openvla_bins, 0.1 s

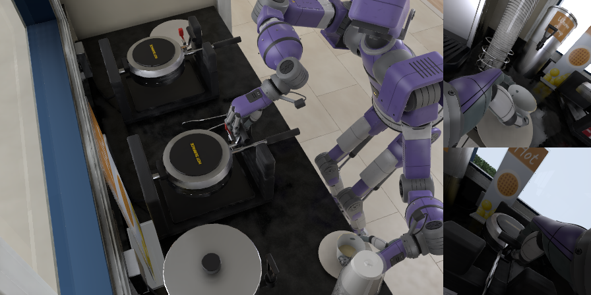R 48 -47 1242, -27 68 68, -90 7 -43, 0, tips 14 39 124, 21 54 126, 4 53 124, -12 47 121. L 341 273 1168, -77 -9 63, 50 -69 52, 59, tips 15 -9 124, 21 -83 125, 4 -82 126, -13 -79 121. Camera 1158, -5 -62 -78

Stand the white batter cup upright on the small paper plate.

128 128 128 128 128 128 9 128 127 128 128 129 129 128 128 128 128 129 128 128 128 128 128 128 128 165 128 129 128 128 127 128 128 126 128 128 128 128
